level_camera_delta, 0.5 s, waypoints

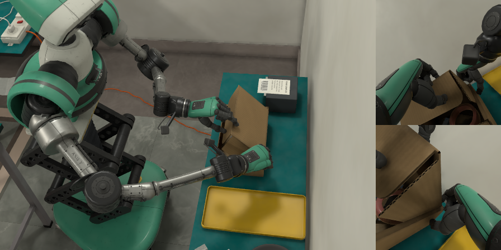R 124 1164 849, 23 93 30, 82 -35 46, 24, tips 14 20 124, 15 74 125, 6 44 74, -10 40 66, -21 40 59. L 32 1058 915, 70 71 -14, -69 71 13, 25, tips 15 -19 125, 15 -74 126, 6 -44 74, -10 -40 66, -21 -39 59. Base. Camera 1236, -7 75 66, 100 9 0

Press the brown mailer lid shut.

R500500500500500500480t502506500i501494500m500500494r500500495l501501496 L488525502499500494475t501487498i501513498m500500495r500500495l501499496 B500500500
